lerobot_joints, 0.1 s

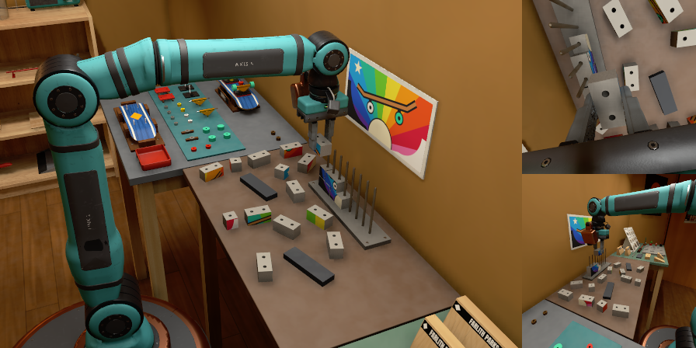R joints 16 -5 98 0 87 -96, 586 -147 169, 0 0 -100, -99 17 0, 29. Camera -141 -1042 801, 45 72 -53, 85 -53 0
{"j1.pos": 15.6, "j2.pos": -4.9, "j3.pos": 97.7, "j4.pos": -0.1, "j5.pos": 87.2, "j6.pos": -96.0, "grip.pos": 26}

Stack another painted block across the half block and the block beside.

{"j1.pos": 13.9, "j2.pos": -1.6, "j3.pos": 93.7, "j4.pos": 0.1, "j5.pos": 87.6, "j6.pos": -94.3, "grip.pos": 0}
